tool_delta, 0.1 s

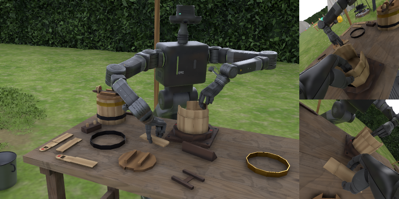R 24 574 1196, 5 100 8, 63 -9 77, 38, tips 15 19 124, 23 73 125, 6 72 125, -10 42 56, -22 42 51. L 289 488 1411, -14 98 13, 81 4 59, 6, tips 15 -36 125, 24 -58 125, 6 -57 126, -10 -43 56, -22 -42 51. Base. Camera 638, 0 31 95, 100 0 0

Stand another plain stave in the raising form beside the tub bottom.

R492503487493501518485t501511498i500495499m500494498r500500500l501500500 L500501503500500500503t500502500i500498500m500498500r500501500l500500500 B500500500
